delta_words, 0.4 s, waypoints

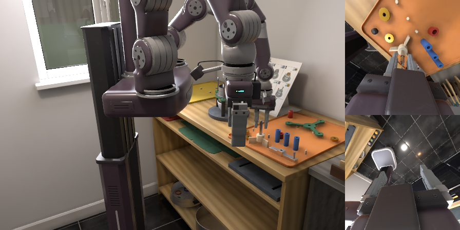R 131 273 589, 0 100 0, -12 0 -99, 94. L 344 481 1086, 0 100 0, 94 0 -34, 27. Base. Camera 572, -2 36 93, 100 5 0

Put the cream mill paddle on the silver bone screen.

R right 1 L right 1 down 30 away 1 tipaway 0 B500500500
